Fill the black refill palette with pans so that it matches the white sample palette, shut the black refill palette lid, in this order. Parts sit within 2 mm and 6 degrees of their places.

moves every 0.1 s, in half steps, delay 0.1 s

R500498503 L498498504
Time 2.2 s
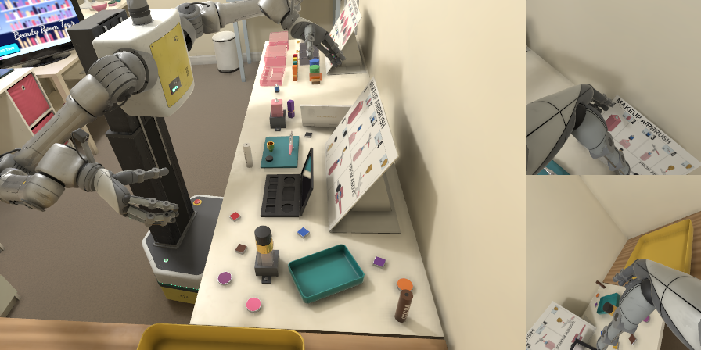C539 R431623397589530534530517406104t509490633i525612635m507613635r489613631e308638441 L534607517525551418421462452104t509510633i525388635m506387635r489387631e510592627

B500495499
R497498502 B500483495
R496500498 L498498497 B500469490
B500457486
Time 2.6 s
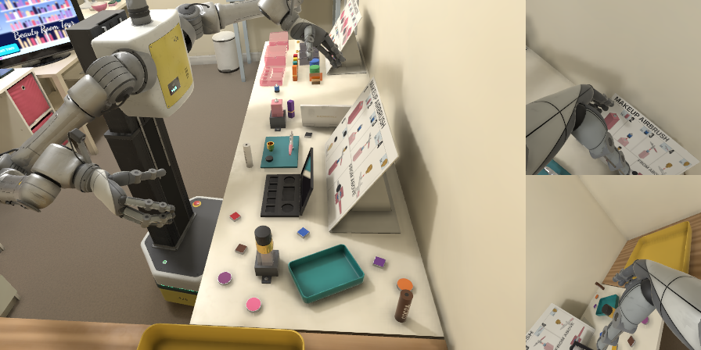C539 R429622393590530533529517406104t509490633i525612635m507613635r489613631e306638439 L533607513524551417421461453104t509510633i525388635m506387635r489387631e510592624

B500450485
B500450485
B500457487
B500470491
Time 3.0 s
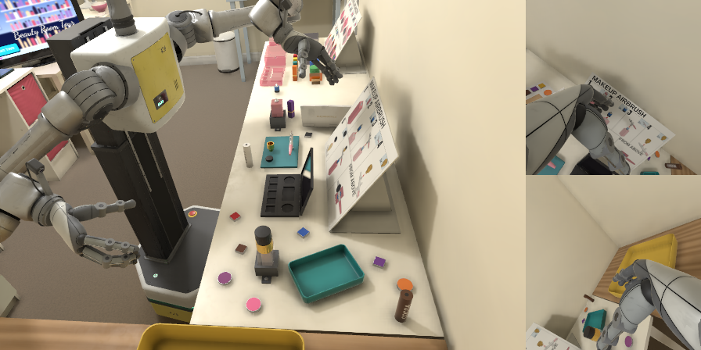C539 R416624369591529529525518405104t509490633i525612635m507613635r489613631e297638423 L525607483521552417419462456104t509510633i525388635m506387635r489387631e508592599

B500486496
hold
hold
hold
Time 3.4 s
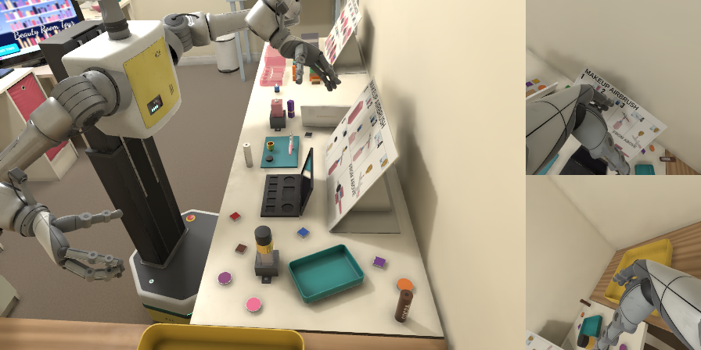C539 R413623365591530528524517404104t509490633i525612635m507613635r489613631e292638417 L523607478520551417418462457104t509510633i525388635m506387635r489387631e507592590

hold
hold
hold
hold
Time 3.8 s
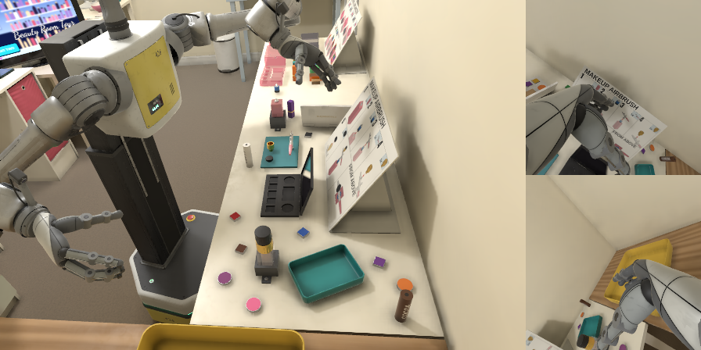C539 R413623364591529528524517404104t509490633i525612635m507613635r489613631e293638417 L523607477520552417418462457104t509510633i525388635m506387635r489387631e507592589

hold
hold
hold
E506499
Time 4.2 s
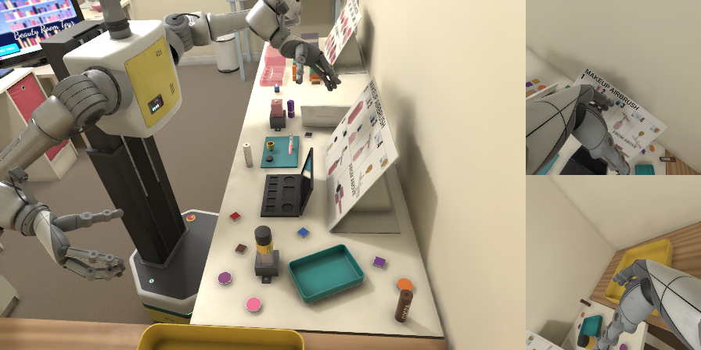C539 R413623365591530528524517404104t509490633i525612635m507613635r489613631e293638417 L523607478520551417418462457104t509510633i525388635m506387635r489387631e507592590

E524498
E543496
E551496
E538497
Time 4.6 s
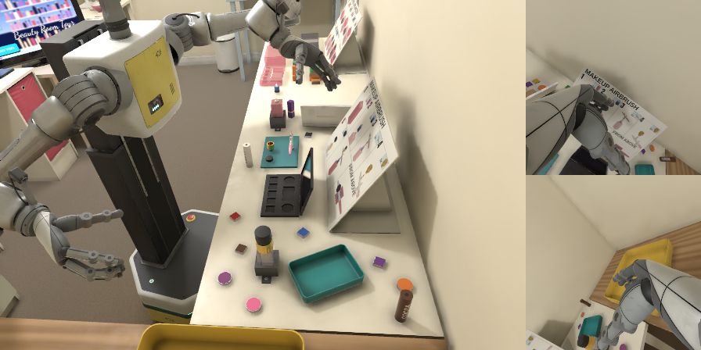C539 R413623365591530528524517404104t509490633i525612635m507613635r489613631e293638417 L523607478520551417418462457104t509510633i525388635m506387635r489387631e507592590

hold
hold
hold
hold
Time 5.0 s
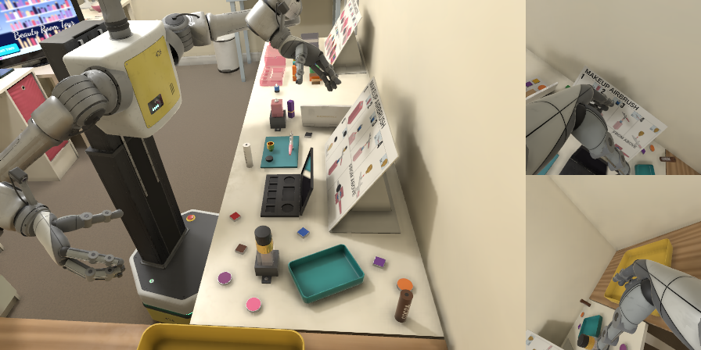C539 R413623365591530528524517404104t509490633i525612635m507613635r489613631e293638417 L523607478520551417418462457104t509510633i525388635m506387635r489387631e507592590

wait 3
Lt502489503i501492497m500496500r500499500
Lt507457505i502478489m500482497r499491498
Lt513421494i503465478m499466490r497476490
Lt518406473i503467475m498457479r495471485
Lt515426466i502478481m498470483r494469479
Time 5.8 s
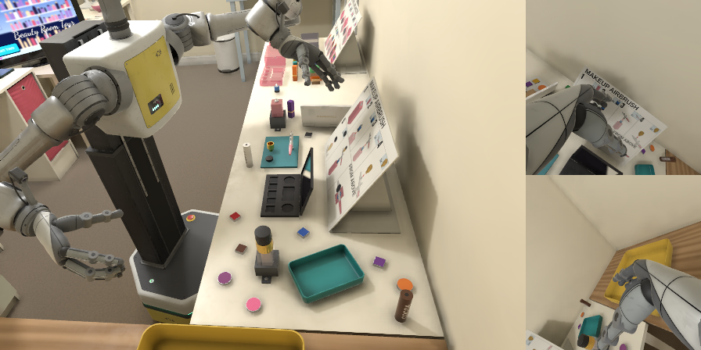C539 R413623365591530528524517404104t509490633i525612635m507613635r489613631e293638417 L523607478520551417418462457087t515472638i527368625m506369633r488377629e507592590

Lm499485488r495481485
Lm500493493r498492493
Lt501494494i501500500m500505504r499500500
Lt500501498i502513512m500555523r501525517
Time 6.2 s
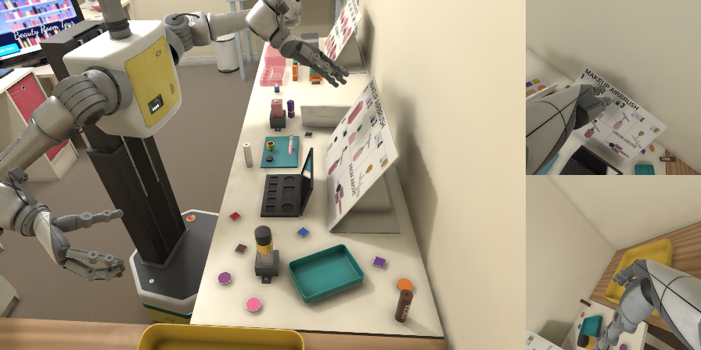C539 R413623365591530528524517404104t509490633i525612635m507613635r489613631e293638417 L523607478520551417418462457041t529399605i529346607m505339614r481347609e507592590

Lt499509500i502525520m501607502r505584515
Lt498515499i502527519m501606456r508609474
Lt498513497m500564438r506582438
Lt499510497i501508504r503532444
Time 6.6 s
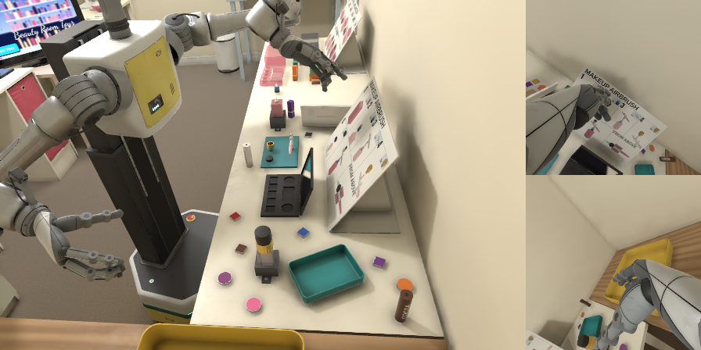C539 R413623365591530528524517404104t509490633i525612635m507613635r489613631e293638417 L523607478520551417418462457000t529404605i531368625m506441617r486429624e507592590

Lt499510497i500504502
Lm500500493r500500493
L499500505t499510494i499506503m500499494r500499494
L498506513506502499500m500498496
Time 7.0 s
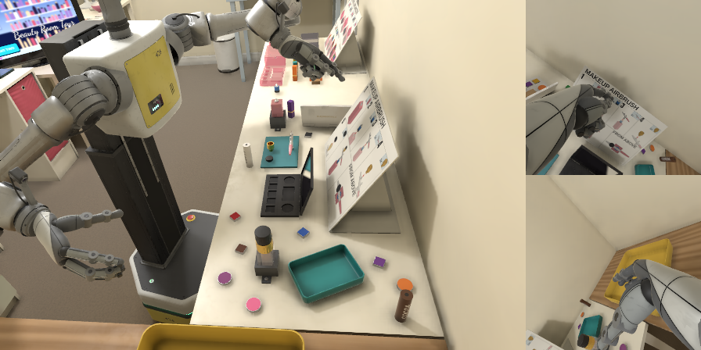C539 R413623365591530528524517404104t509490633i525612635m507613635r489613631e293638417 L523607478520551417418462457000t529405605i532377629m505458574r489461568e507592590

L499514522517504497500m501499498r500499498
L500522532526508497500t500502500i500501500
L500530539533508497500
L499536542536510495500t500502501
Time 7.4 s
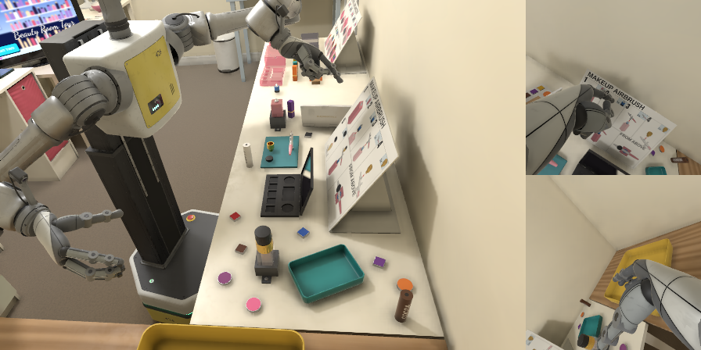C539 R413623365591530528524517404104t509490633i525612635m507613635r489613631e293638417 L523611482518560422416468456000t528413601i531382631m506457570r489459563e506591592

L499536542536510495500
L501534541536510495500
L499536542537510497500
L499536542537510497500
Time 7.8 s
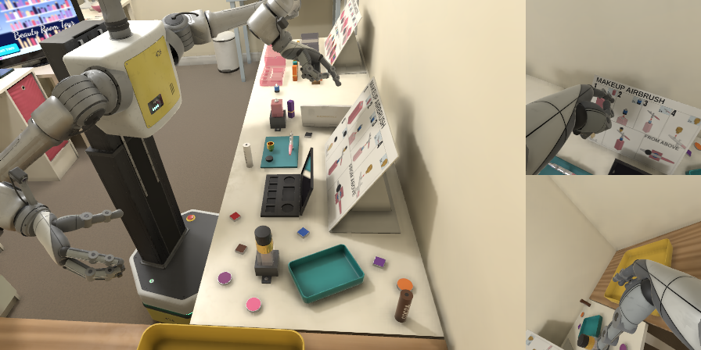C539 R413623365591530528524517404104t509490633i525612635m507613635r489613631e293638417 L523619491516578439412483455000t527414601i531382631m506457570r489459563e506587594

L499536542536508495500
L499536542536510495500
L498538540536510495500
L499538542537510497500
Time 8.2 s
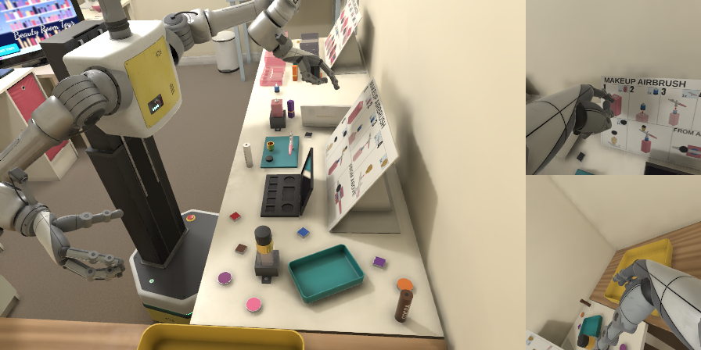C539 R413623365591530528524517404104t509490633i525612635m507613635r489613631e293638417 L523628500515591461409497459000t527414601i531382631m506457570r489459563e505585595

L499538542539508496500
L500538539536508495500
L497538539536510495500e500474484
L498540540536510495500e499462482
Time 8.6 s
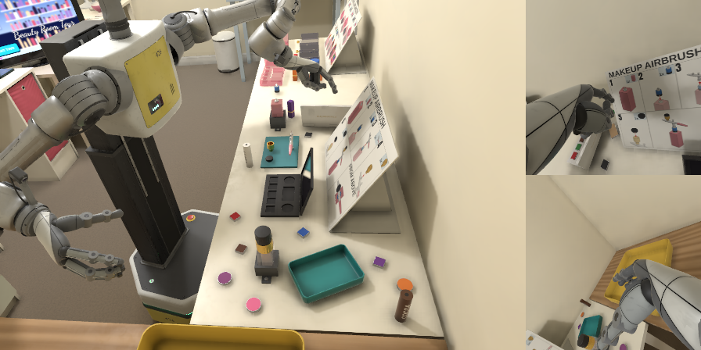C539 R413623365591530528524517404104t509490633i525612635m507613635r489613631e293638417 L523637510516598486406510466000t527414601i531382631m506457570r489459563e505583593

L498538540536510495500e498458473
L498540540536510495500e499458466
L500542539536510495500e499466459
L500544537537508497500e502474455
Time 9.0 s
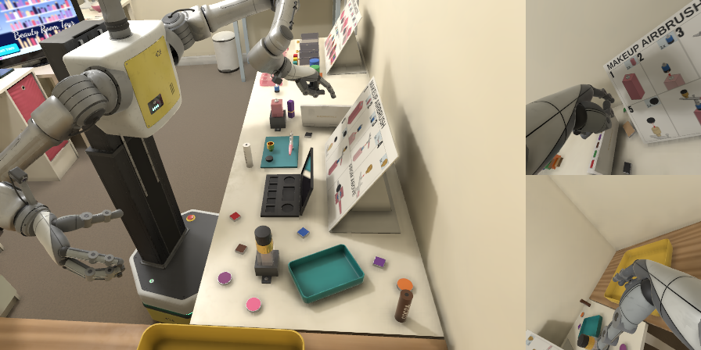C539 R413623365591530528524517404104t509490633i525612635m507613635r489613631e293638417 L523646519519598511405521478000t527414601i531382631m506457570r489459563e505575588

L501546534535508496500e501478446
L506554534526502497500e502490448
L512562532517494497500
L517568525511488498500
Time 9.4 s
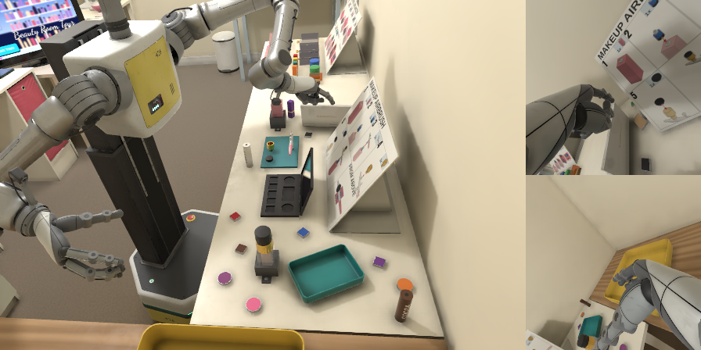C539 R413623364591530528524517404104t509490633i525612635m507613635r489613631e293638417 L524656527523592533405528489000t527414601i531382631m506457570r489459563e505570579

L522572515508488498500
L526568508505490497500
L524560509502492496500
L525550511501496495500
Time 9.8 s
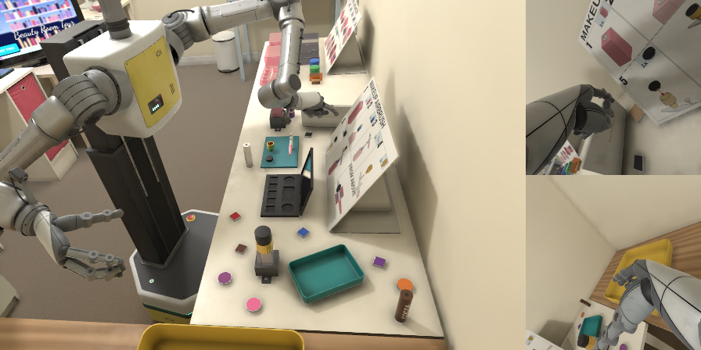C539 R413623365591530528524517404104t509490633i525612635m507613635r489613631e293638417 L529671531521589541406530483000t527414601i531382631m506457570r489459563e508581573

L523544512501498495500
L524540514500498496500
L521536513500498496500
L519528510
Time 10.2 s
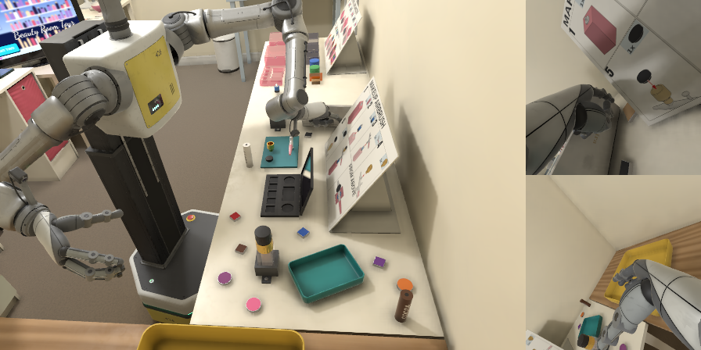C539 R413623365591530528524517404104t509490633i525612635m507613635r489613631e293638417 L534681533522588543408533480000t527414601i531382631m506457570r489459563e509588571

L514522508498500497500
hold
L500502504
hold
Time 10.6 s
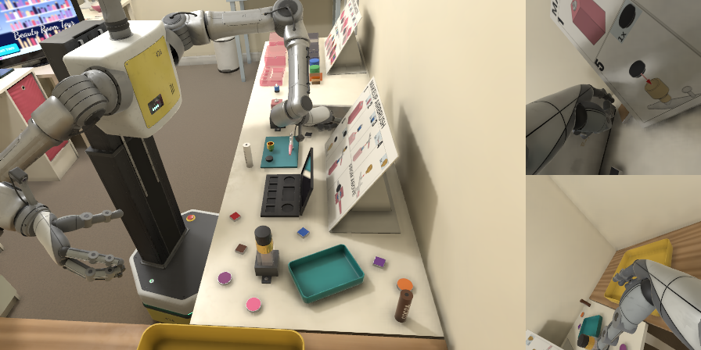C539 R413623365591530528524517404104t509490633i525612635m507613635r489613631e293638417 L538686534524587543408535480000t527414601i531382631m506457570r489459563e509592571

hold
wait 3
L498496504
hold
hold
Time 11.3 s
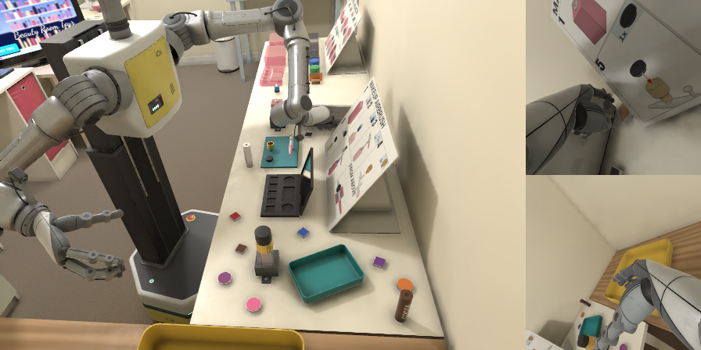C539 R413623365591530528524517404104t509490633i525612635m507613635r489613631e293638417 L538686535524587542408535480000t527414601i531382631m506457570r489459563e509592571

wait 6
R497496506
hold
R498496504
hold
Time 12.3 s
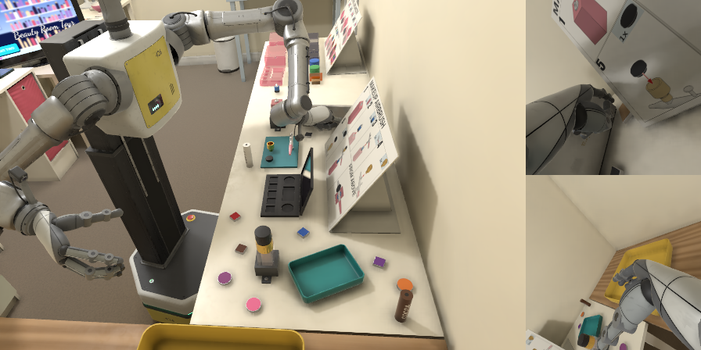C539 R413623365591530528524517404104t509490633i525612635m507613635r489613631e292638417 L538686535524587542408535480000t527414601i531382631m506457570r489459563e509592571

hold
L505506501500500496500
L511514503499498494500
L516520507499500494500
L519520510499502494500
